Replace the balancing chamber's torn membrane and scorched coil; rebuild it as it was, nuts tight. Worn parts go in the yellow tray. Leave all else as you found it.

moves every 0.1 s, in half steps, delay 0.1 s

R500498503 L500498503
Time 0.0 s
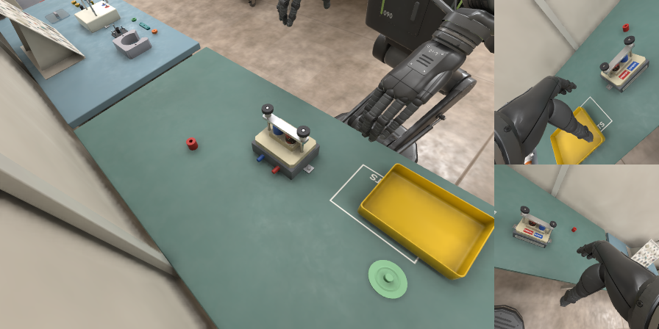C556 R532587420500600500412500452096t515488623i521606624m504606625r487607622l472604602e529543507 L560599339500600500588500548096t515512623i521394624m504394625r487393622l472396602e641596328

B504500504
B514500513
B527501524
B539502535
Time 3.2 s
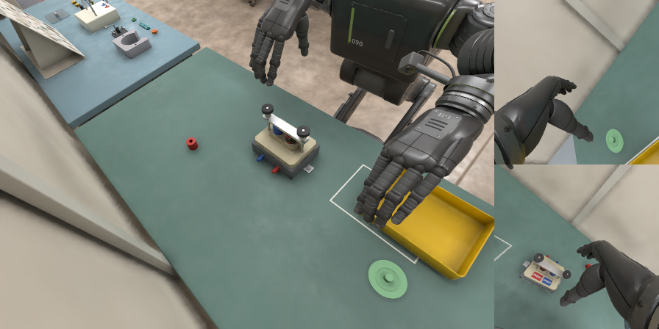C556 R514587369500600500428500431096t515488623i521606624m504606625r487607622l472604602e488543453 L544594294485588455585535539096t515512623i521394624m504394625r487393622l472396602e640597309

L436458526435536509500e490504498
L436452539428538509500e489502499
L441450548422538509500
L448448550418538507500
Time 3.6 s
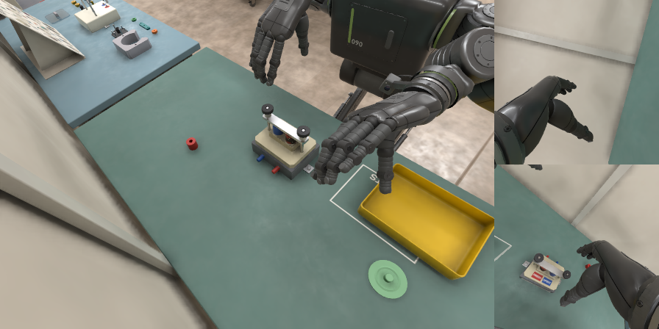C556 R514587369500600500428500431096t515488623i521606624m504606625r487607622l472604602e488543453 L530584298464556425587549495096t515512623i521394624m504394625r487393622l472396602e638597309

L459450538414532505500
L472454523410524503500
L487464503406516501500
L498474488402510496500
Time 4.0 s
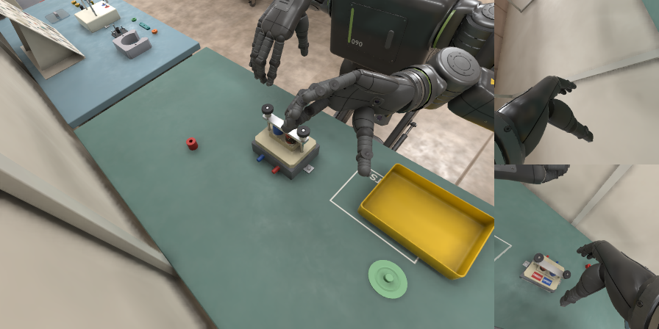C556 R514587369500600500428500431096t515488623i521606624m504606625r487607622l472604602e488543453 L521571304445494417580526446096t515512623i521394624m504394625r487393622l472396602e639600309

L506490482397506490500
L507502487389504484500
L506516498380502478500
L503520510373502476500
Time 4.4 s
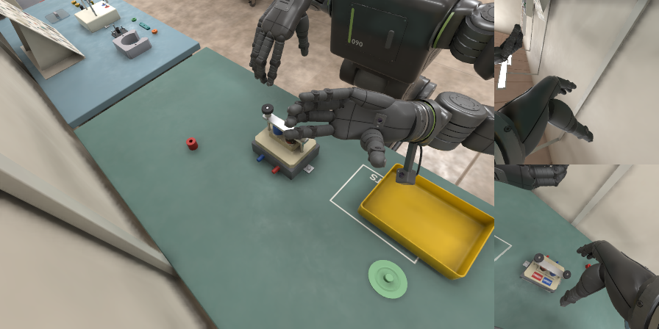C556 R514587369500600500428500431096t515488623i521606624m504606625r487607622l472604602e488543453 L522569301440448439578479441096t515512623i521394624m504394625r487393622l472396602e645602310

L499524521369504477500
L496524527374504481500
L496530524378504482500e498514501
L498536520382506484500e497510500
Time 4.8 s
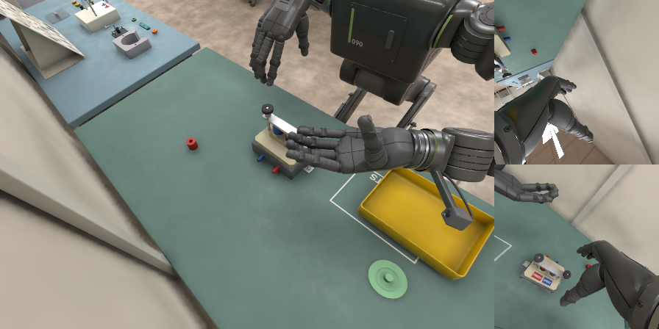C556 R514587369500600500428500431096t515488623i521606624m504606625r487607622l472604602e488543453 L521575308429430504569429487096t515512623i521394624m504394625r487393622l472396602e648606312

L501548514387510483500e494514499
L505562509388512482500e493516501
L509566505388516479500e496512501
L518568509390522475500e493500498
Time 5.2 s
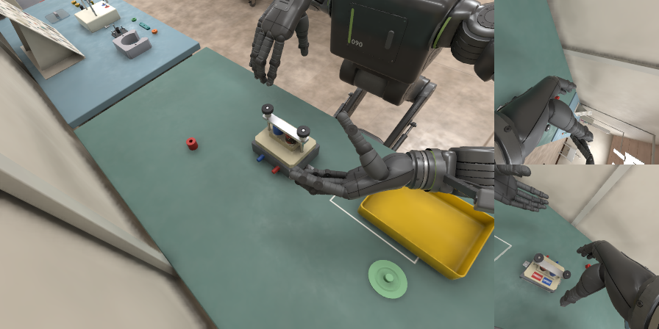C556 R514587369500600500428500431096t515488623i521606624m504606625r487607622l472604602e488543453 L522588312425466556562434543096t515512623i521394624m504394625r487393622l472396602e648608312

L524562517394528470500e492490496
L530542527401532467500e491474495
L536522532410534465500e489462493
L543512527420532464500e492456493
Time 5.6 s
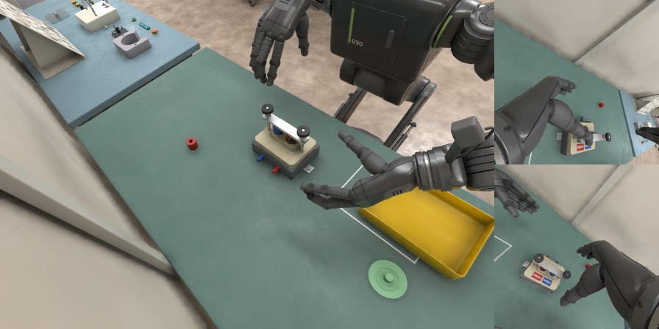C556 R514587369500600500428500431096t515488623i521606624m504606625r487607622l472604602e488543453 L528602316439534572563465569096t515512623i521394624m504394625r487393622l472396602e646606311

L545506515426526465500e493456495
L548500502432520467500e496456498
L551494493440518466500e499464498
L551490487447514469500e497466500
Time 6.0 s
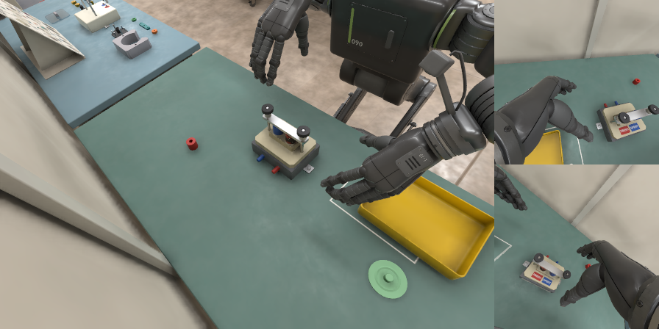C556 R514587369500600500428500431096t515488623i521606624m504606625r487607622l472604602e488543453 L539605317466579550569486571096t515512623i521394624m504394625r487393622l472396602e645597310

L546486484452510472500e498466501
L543482483457508475500
L542480485463506476500
L537482486468502479500
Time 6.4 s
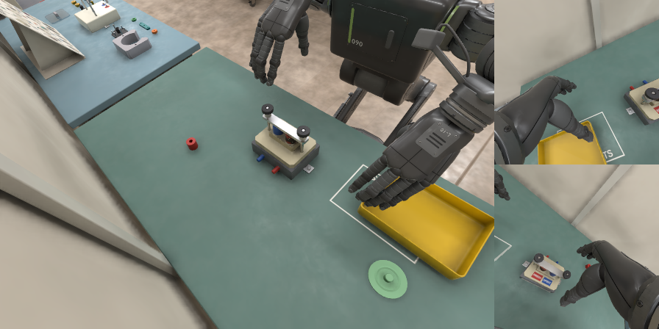C556 R514587369500600500428500431096t515488623i521606624m504606625r487607622l472604602e488543453 L551603311488598518573496569096t515512623i521394624m504394625r487393622l472396602e646589311

L531482488473502483500
L525484490480502488500e508482504
L521486494484500490500
L513488497489500493500
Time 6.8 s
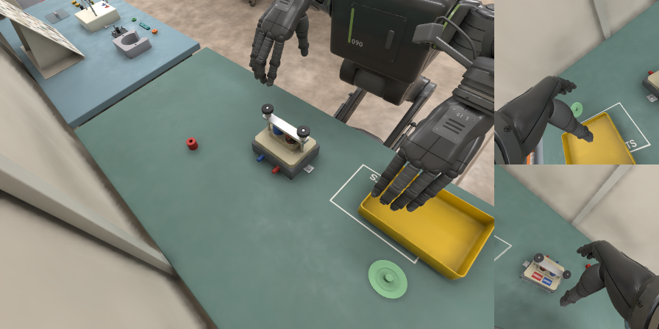C556 R514587369500600500428500431096t515488623i521606624m504606625r487607622l472604602e488543453 L557600307497600503573500568096t515512623i521394624m504394625r487393622l472396602e646586311

L506492501
L501496502499500498500
hold
hold
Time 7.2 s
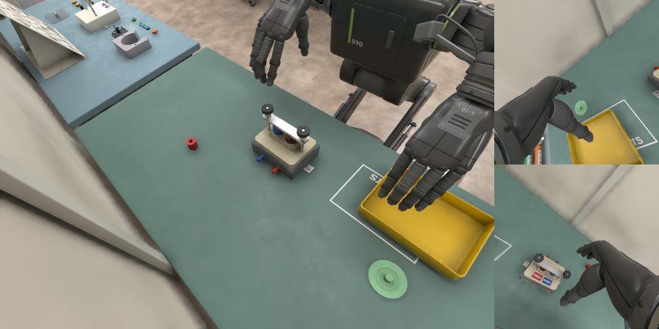C556 R514587369500600500428500431096t515488623i521606624m504606625r487607622l472604602e488543453 L558599307500600500573500568096t515512623i521394624m504394625r487393622l472396602e646585311

hold
hold
L499496506
hold
L501496504
L501496504
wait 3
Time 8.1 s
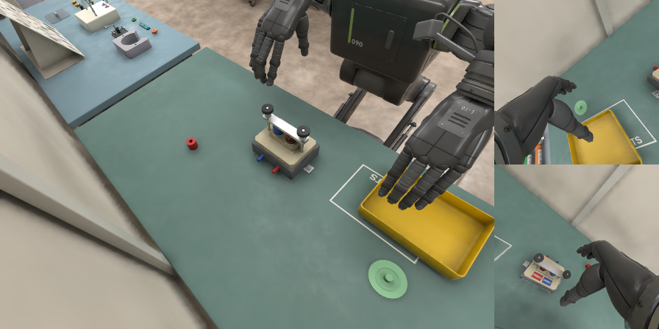C556 R514587369500600500428500431096t515488623i521606624m504606625r487607622l472604602e488543453 L558599307500600500573500568096t515512623i521394624m504394625r487393622l472396602e646585311

Li501500500r500513502l500503502
Li502500500m501500500r500540494l502524507
Li502500500m502500500r502561468l506556494
Lm502500500r503550450l507561465
Lr502524457l504537454
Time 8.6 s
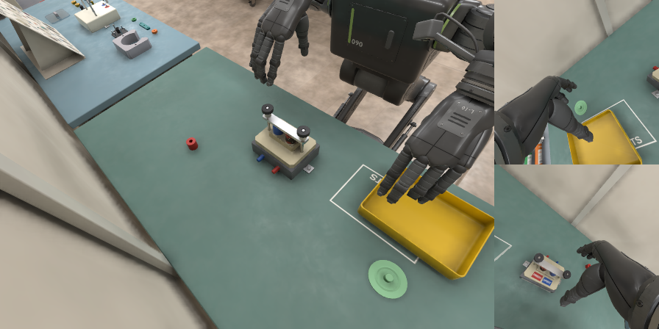C556 R514587369500600500428500431096t515488623i521606624m504606625r487607622l472604602e488543453 L558599307500600500573500568096t515512623i523394624m505394625r488448603l476440605e646585311

Lr501505479l501509465
Ll500500488
Lr500500495l501499495
Lr500499495
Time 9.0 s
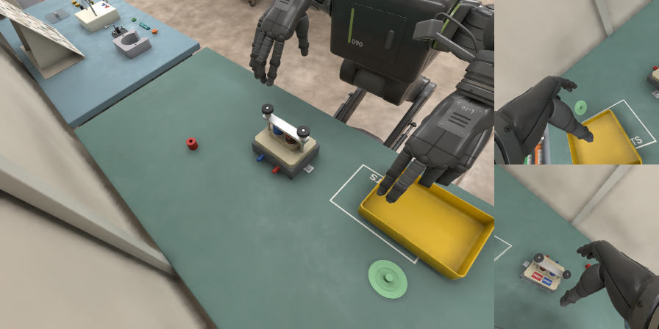C556 R514587369500600500428500431096t515488623i521606624m504606625r487607622l472604602e488543453 L558599307500600500573500568096t515512623i523394624m506394625r490461571l478462562e646585311

Ri501500500r500487501l500497502
Ri502500500m501500500r500460494l502476507
Ri502500500m502500500r502439468l506444494
Rm502500500r503450451l507440465
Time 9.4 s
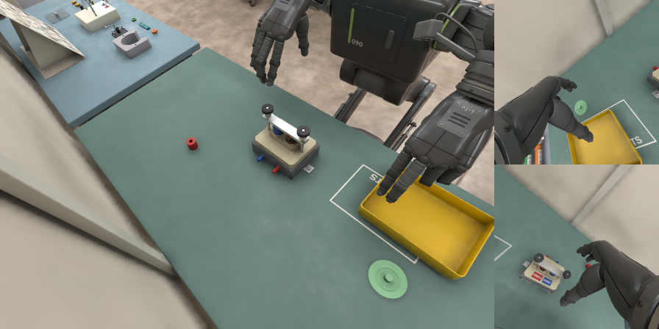C556 R514587369500600500428500431096t515488623i522605624m504606625r487589622l472597606e488543453 L558599307500600500573500568096t515512623i523394624m506394625r490460566l479461560e646585311

Rr502477453l504463454
Rl501492467
Rr500500491l500501486
Rt500501500i500497501m500499500l501501494 Lt500499500i501503501m500501500
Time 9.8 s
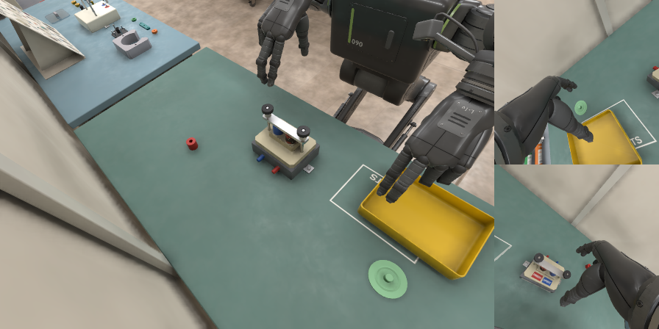C556 R514587369500600500428500431096t515488623i523606624m506606625r490540568l478538565e488543453 L558599307500600500573500568096t515512623i523394624m506394625r490460566l479461560e646585311

R500500503500506500500t500506501i500490501m500493500l501500497 Lt500494501i501510501m500507500
R500500503500514500500t500511501i500486501m500488500 Lt500488501i500515501m500512500
R500500503500530500500t500515501i501488500m500488500 Lt500486501i500512500m500512500
R500502503500550500500t500513500i501489500m500488500 Lt500489500i500511500m500512500
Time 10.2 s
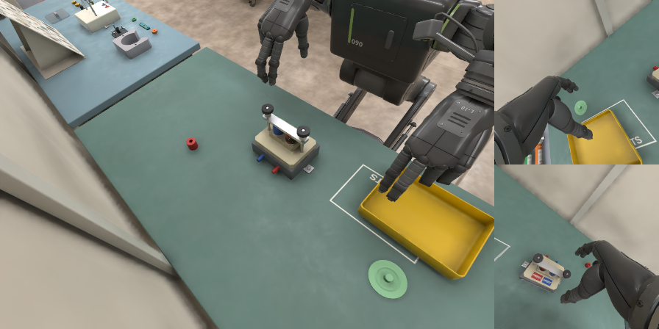C556 R514588369500600500425500434088t515494624i523595626m506600625r490540566l479539560e489543452 L558599307500600500573500568088t515506624i524405626m506401625r490460566l479461560e646585311

R500504503500570500500t500512500i500489500m500488500 Lt500490500i500511500m500512500
R498508504500588500500t500513500i500489500m500488500e557472444 Lt500488500i500511500m500512500
R495510504500602500500t500513500i500489500m500488500e565476435 Lt500487500i500511500m500512500
R494510502500610500500t500510500i500495500m500489500e562488430 L500498503t500489500i500505500m500511500
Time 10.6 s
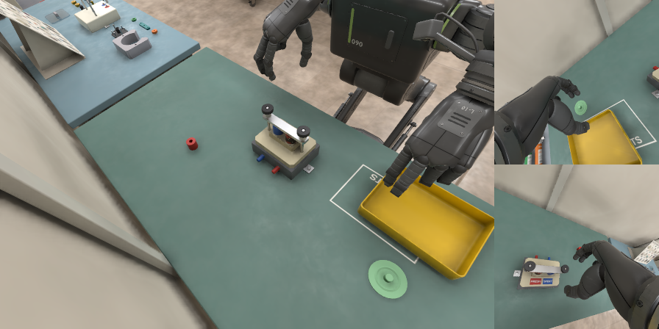C556 R514589370501600500401501487053t515513624i524580626m506582625r490540566l479539560e502536440 L558599307500600500573500568055t515489624i524421626m506418625r490460566l479461560e646585311

R494512502501612502500t500502500i500495500m500495500e563494431 Lt500497500i500505500m500505500
R493514503501610502500t500502500m500496500e558500438 Lt500498500m500504500
R491516505498610501500t500504499i500496499m500497499r500500499e547510444 Lt500501500i500501500m500501500
R491518505500610500500t500499500i500499500m500499500e550510450 Lt501489498i499506499m500506498r500500498l500500499
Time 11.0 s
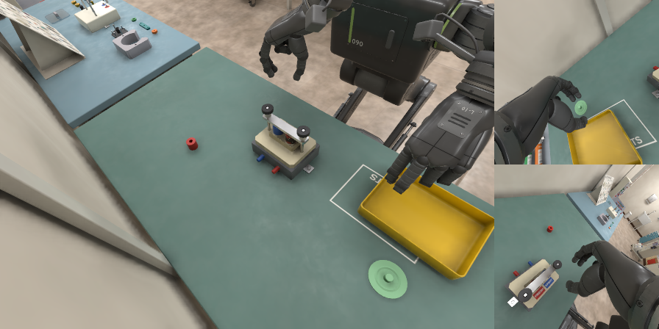C556 R513592369501600500417500556041t515518624i524574626m506574625r490540566l479539560e511536430 L558599307500600500573500568041t515483624i524427626m506426625r490460566l479461560e646585311

R491520505500612500500t500502500i500498500m500499500e558506454 Lt500497500i500501500m500501500r500500499l500499500
R490518503500612500500t500500501i500501500m500500501e556508458 Li500499500m500499500l500500501
R488522504498612501500t500501500e528516465 Lr500500501l500500501
R488522504498610501500e476526483
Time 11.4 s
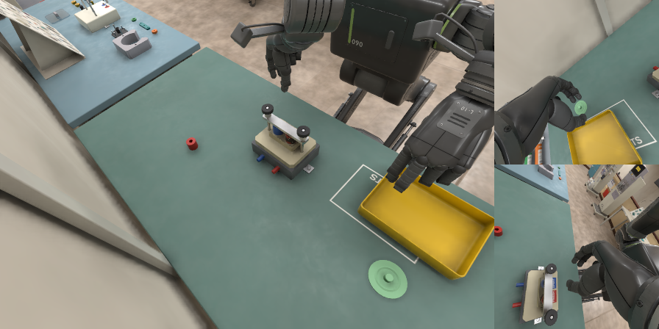C556 R511597370500600500486500599036t515521624i524572625m506573625r490540566l479539560e522537420 L558599307500600500573500568035t515478624i523429625m506428625r490460565l479461560e646585311

R487524506499612498500e425532509
R485524504500614497500e397534534
R487522506499614498500e390528558
R489522506499612498500e395524577
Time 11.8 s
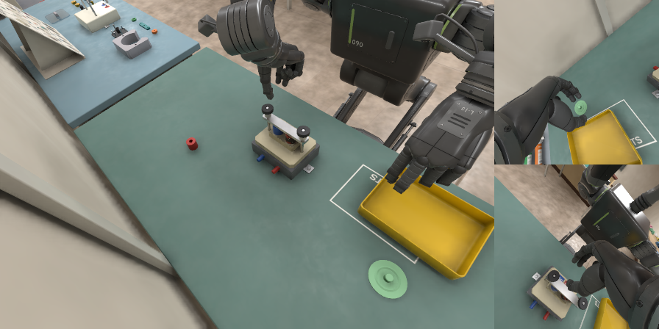C556 R508602369499600500563500577037t515521624i524573625m506573626r490540566l479539560e510543421 L558599307500600500573500568037t515479624i524427625m506427625r490460566l479461560e646585311

R492522506499612498500e401526590
R491520505498614501500e408528602
R491520505497612500500e426524606
R490518503497612500500e450510607
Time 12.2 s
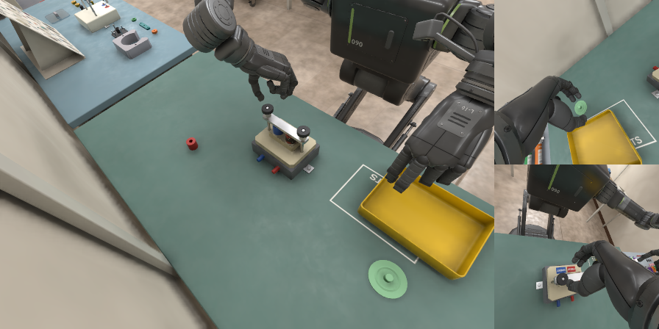C556 R505607370499600501600501505037t515521624i524573625m506573626r490540566l479539560e490548439 L558599307500600500573500568037t515479624i524427625m506427625r490460566l479461560e646585311

R493516503497602500500e471500595
R495514504496590501500e486494575
R495512504496574501500e492496557
R497510503497552500500e493502536
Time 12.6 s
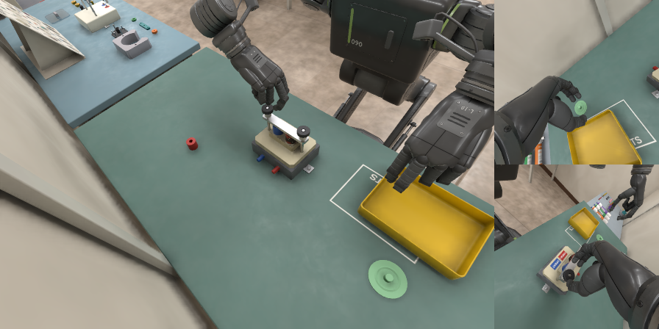C556 R503612370500600501572501430037t515521624i524573625m506573626r490540566l479539560e483548461 L558599307500600500573500568037t515479624i524427625m506427625r490460566l479461560e646585311

R497514503500532500500e495504517
R498518501500516500500
R500518503498506501500
R503516503
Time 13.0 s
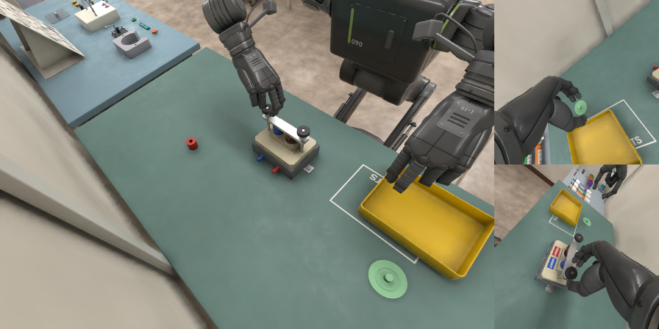C556 R502615370500600501556500417037t515521624i524573625m506573626r490540566l479539560e482549464 L558599307500600500573500568037t515479624i524427625m506427625r490460566l479461560e646585311

R503508503500500500500
R500504503
hold
hold
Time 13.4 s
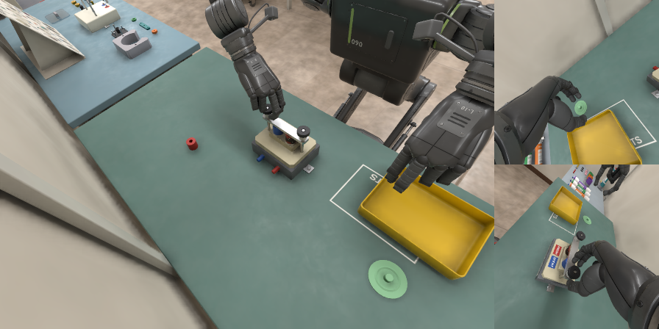C556 R502617370500600500555500417037t515521624i524573625m506573626r490540566l479539560e482549463 L558599307500600500573500568037t515479624i524427625m506427625r490460566l479461560e646585311

hold
hold
R503496503
R501496504
R501496504
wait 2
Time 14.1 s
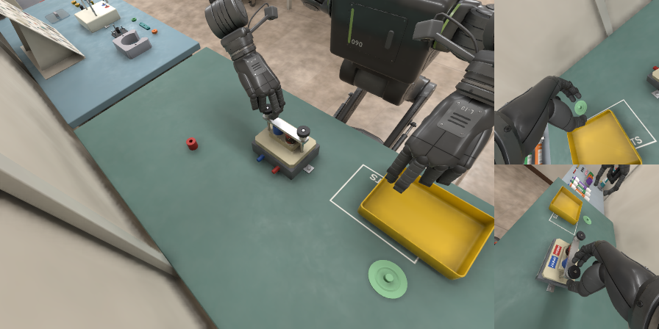C556 R503617370500600500555500417037t515521624i524573625m506573626r490540566l479539560e482549464 L558599307500600500573500568037t515479624i524427625m506427625r490460566l479461560e646585311

Rt500501500m500498499
Rt500505500i500496500m500494499
hold
Rt500504500i500496500m500495500
R498500501t500504500i500496500m500496500
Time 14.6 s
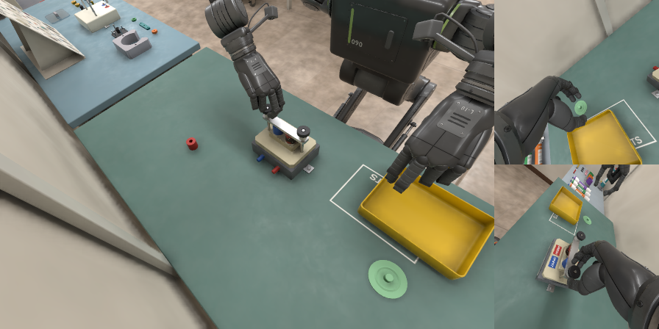C556 R503617370500600500555500417028t515525624i524570625m506567625r490540566l479539560e482549464 L558599307500600500573500568037t515479624i524427625m506427625r490460566l479461560e646585311

R498500501499498498500t500504500i500496500m500501500
R500500503497492500500t500499500i500496500
R500498503497486500500i500496500
R501498502500476500500t500501500i500501500
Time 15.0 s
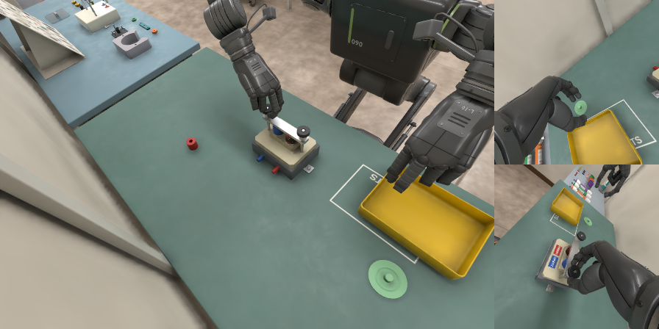C556 R502617370500600499558499419026t515525625i524566625m506568625r490540566l479539560e481550464 L558599307500600500573500568037t515479624i524427625m506427625r490460566l479461560e646585311

R501498502500466500500t500511498i499497499m500495499l500500499
R500498503500448500500t501517496i499494498m500493498r500500497l500500497
R500498503500430500500t501517495i499493498m500493498l501500497
R500498500500414500500t500518494i499491497m500493497r500500497
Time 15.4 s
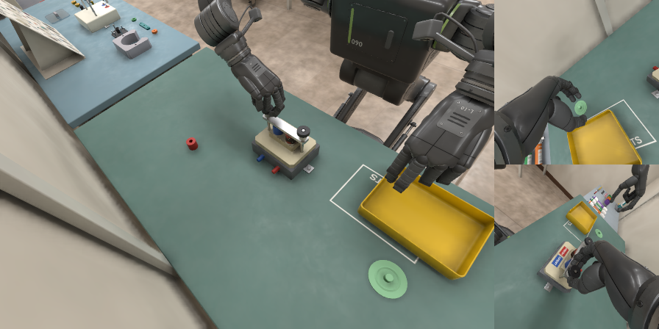C556 R502617371500600500580500440023t517528624i524565625m506566625r490540564l479539558e478556460 L558599307500600500573500568037t515479624i524427625m506427625r490460566l479461560e646585311

R502498499500400500500t499520493i499489497m500491496r500500497l501501498
R503498500500396500500t499523492i498488496m500489495l500500498
R503496500500396500500t499526491i498487496m500488496r500500497l500500498
R503496500500394500500t500529489i498486496m499487495r500501497l500500498e537518406
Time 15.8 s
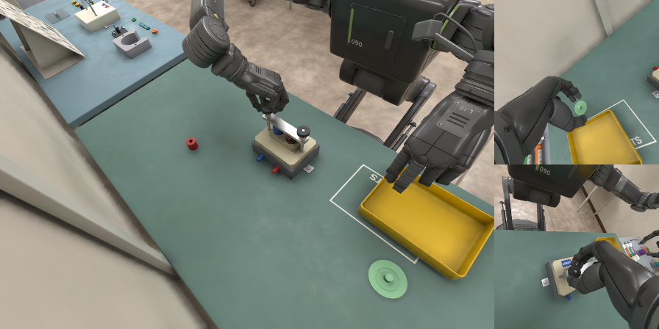C556 R502617371501600500599500517021t517529624i524564625m506565624r490540560l479540555e479566439 L558599307500600500573500568037t515479624i524427625m506427625r490460566l479461560e646585311

R503498500500392500500l500501498
R503498500501394502500r500501498l500501498
R506496501501396502500r500501498l500501498e559474437
R506498501501394502500e578436450
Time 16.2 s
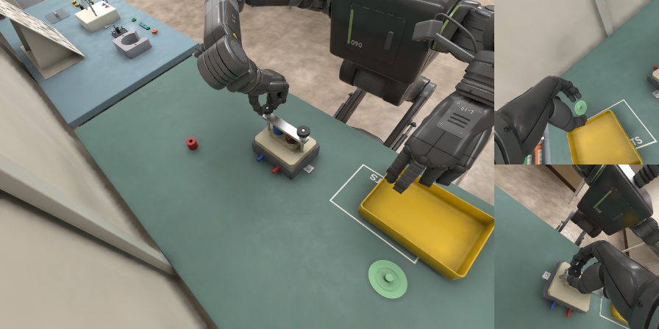C556 R502618370501600500567499574020t517529624i525563625m505565624r490541558l478541553e485568426 L558599307500600500573500568037t515479624i524427625m506427625r490460566l479461560e646585311

R506496501498392501500e575432460
R505496503500394500500t499528489i497487495r499501499l500501499e550454483
R504498505500394500500
R504498505501394502500
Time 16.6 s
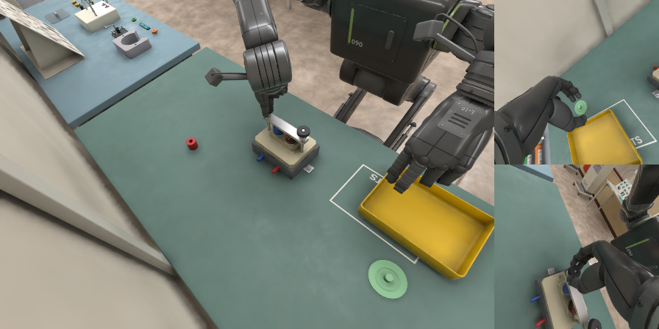C556 R502617370501600500496500600020t518529624i524563625m505565624r490542556l478542551e498557419 L558599307500600500573500568037t515479624i524427625m506427625r490460566l479461560e646585311

R504496505501394502500e505472519
R504496505500392500500t497528489m501488495r500501500
R504496505500392500500
R504496505498396501500
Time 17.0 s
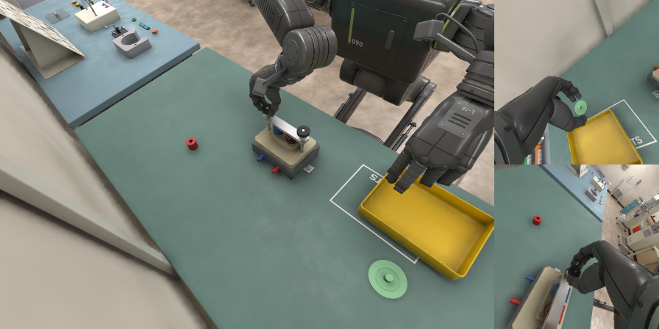C556 R502617370500600501427500568020t518529624i524564625m506565624r490542556l478542551e498551423 L558599307500600500573500568037t515479624i524427625m506427625r490460566l479461560e646585311

R502496506498394501500e472482558
R502496506500394500500
R502496506500394500500
R499496506500394500500e448510583
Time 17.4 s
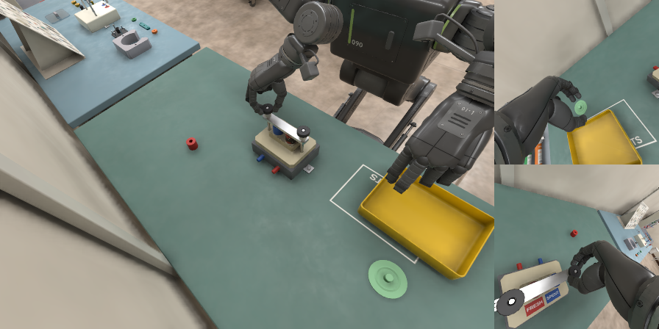C556 R503617370500600501400500499021t516529624i524564625m506566625r490543556l478542551e492548435 L558599307500600500573500568037t515479624i524427625m506427625r490460566l479461560e646585311

R499498506498394501500
R499496506498394501500
R499496506499396498500
R498498504499396498500e456552582
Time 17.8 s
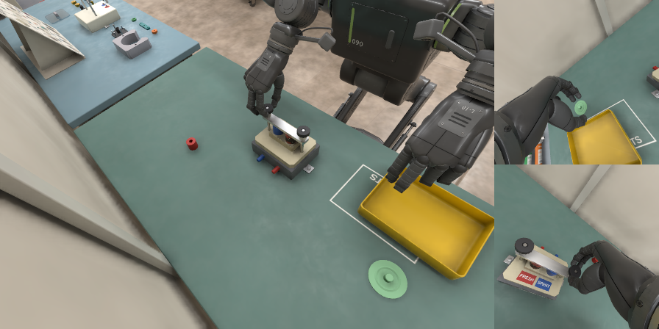C556 R503617370500600501429500430021t516529624i524564625m507566625r490543556l478542551e481553452 L558599307500600500573500568037t515479624i524427625m506427625r490460566l479461560e646585311

R498498504497402500500
R497496503497436500500
R497496503497472500500
hold
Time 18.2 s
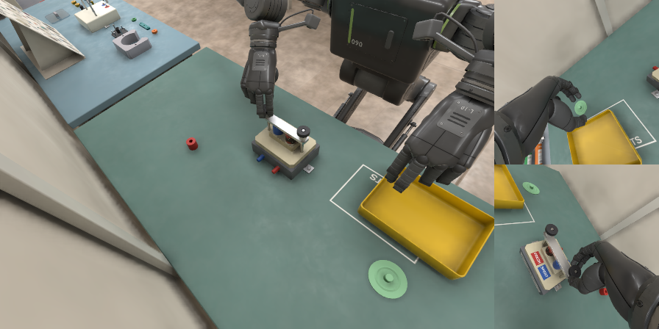C556 R503617370500600500477500403021t515529624i524563625m507566625r490543556l478542551e474563465 L558599307500600500573500568037t515479624i524427625m506427625r490460566l479461560e646585311

hold
Rt500523492i498490497m499489496
R497496503500502500500t500509498i499496499m500496499
R497496503500514500500t500499500i500501500m500501500
R497498503500532500500t500499500i500501500
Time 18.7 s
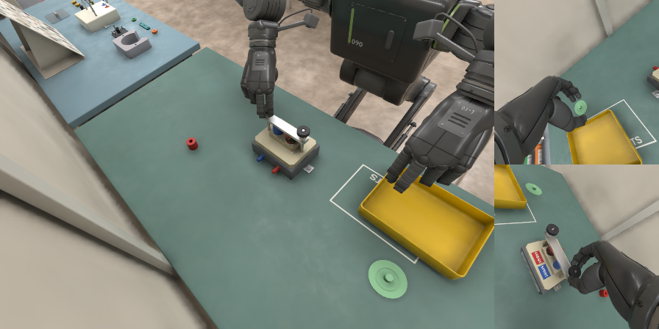C556 R503617370500600500475500403023t515528624i524565625m506567625r490543556l478542551e474563466 L558599307500600500573500568037t515479624i524427625m506427625r490460566l479461560e646585311

R498498501500564500500t500499500i500501500m500502500
R500498503500590500500t500499500i500502500m500502500e538444439
R501496502498606501500t500495500i500504500m500504500r500500501l500500501
R501496502500610503500i499505500m500503500r500499502l500498504
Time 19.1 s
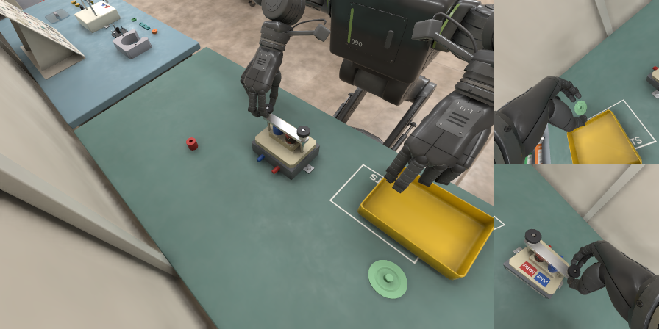C556 R502617370500600500425500434029t515525624i525568625m506570625r490543556l478542551e480553454 L558599307500600500573500568037t515479624i524427625m506427625r490460566l479461560e646585311

R501498502501612502500r500498506l500499503e560462403
R501498502500612500500t500499500r500499504l501498505
R501498502500614500500l500500503
R501500504500614500500t500501500r500500502l500500503e553500419
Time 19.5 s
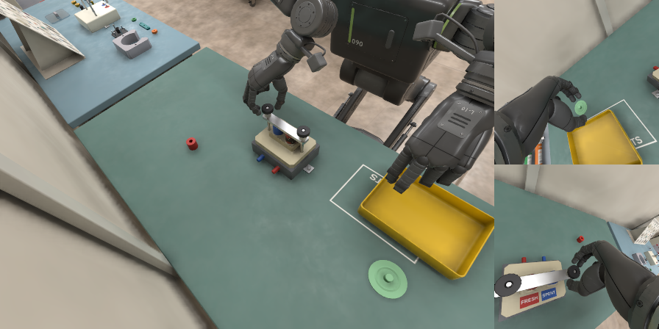C556 R502617370500600500401500511035t515521624i524572625m506572625r490541561l478540556e492548435 L558599307500600500573500568037t515479624i524427625m506427625r490460566l479461560e646585311

R500500503500610500500l501500502
R501498502500612500500r500500502
R501498502500610500500r500500502l501500501
R500498503500610500500r500500502l500500501
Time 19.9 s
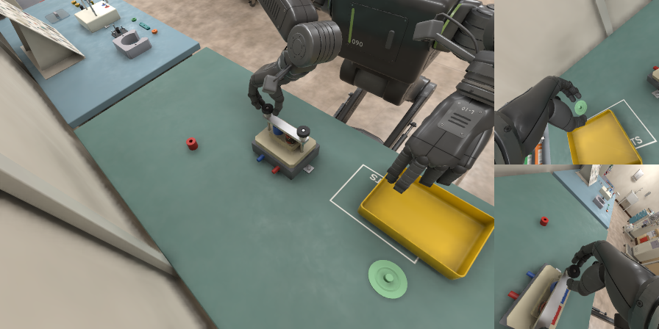C556 R503617370500600500432500574034t515522624i524572625m506572625r490541563l479540558e498550425 L558599307500600500573500568037t515479624i524427625m506427625r490460566l479461560e646585311

R500498503500612500500r500500502e504528473
R500500503500612500500l500499501
R500498503500610500500r500499501e487520500
R499498506500610500500
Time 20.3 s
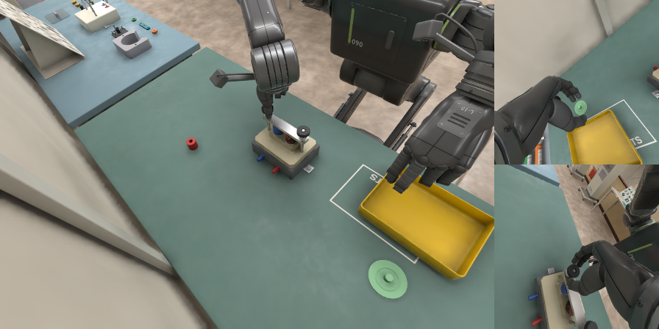C556 R503617370500600501508499600034t515522624i524572625m506572625r490541565l478539559e499556419 L558599307500600500573500568037t515479624i524427625m506427625r490460566l479461560e646585311

R499498506500612500500
R500500503499610498500
R500498503498612501500e442514565
R501496504498612501500
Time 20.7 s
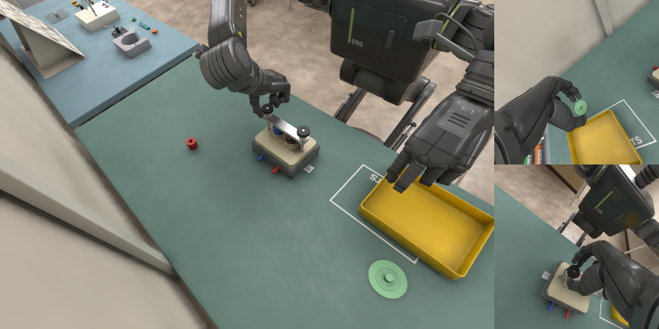C556 R502617370500600501579500562034t515522624i524572625m506572625r490540566l478539560e492558424 L558599307500600500573500568037t515479624i524427625m506427625r490460566l479461560e646585311

R501498504499610498500
R501496504497614500500
R501498504498612501500
R501496504498612501500e485472597
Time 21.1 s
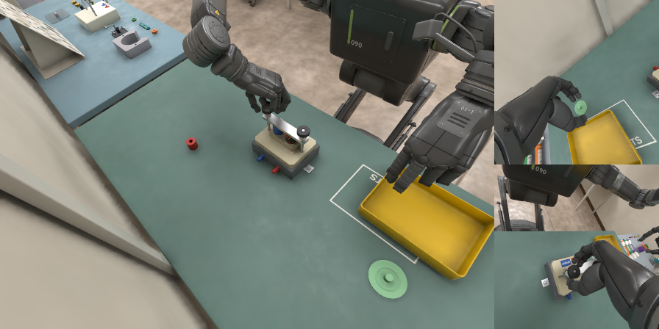C556 R502617370500600501599500484034t515522624i524572625m506572625r490540566l478539560e483556443 L558599307500600500573500568037t515479624i524427625m506427625r490460566l479461560e646585311

R503498503497612500500e494472592
R503496503497606500500
R503498503497570500500
R501496502498528501500
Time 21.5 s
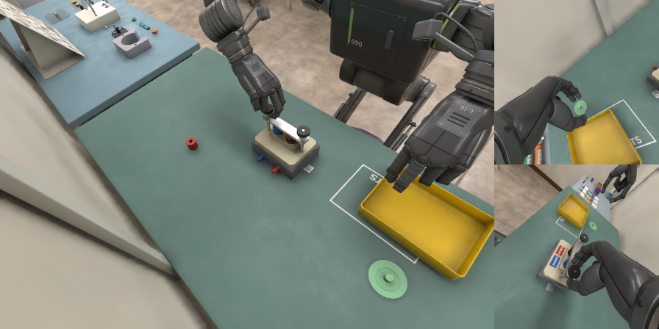C556 R502617370501600500559500420034t515522624i524572625m506572625r490540566l478539560e483548461 L558599307500600500573500568037t515479624i524427625m506427625r490460566l479461560e646585311

hold
hold
R501498504t500502500i500498500m500498500e493508503
Rt500505500i500496500m500495500e491510505
